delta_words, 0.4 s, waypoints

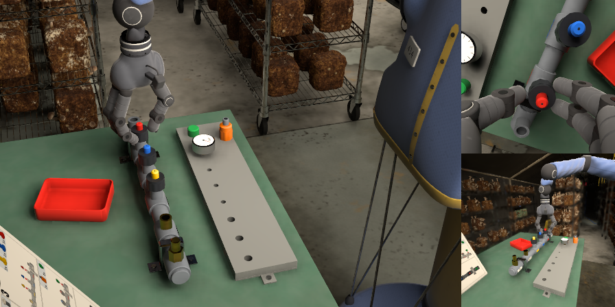R -179 779 1191, -1 100 0, -81 -1 -59, 33, tips 0 -27 176, 15 28 178, -15 28 178. Camera 862, 0 58 82, 100 -1 0

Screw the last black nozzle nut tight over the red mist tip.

R left 3 away 2 ccw 44 open 3t500499500i500501500m500501500
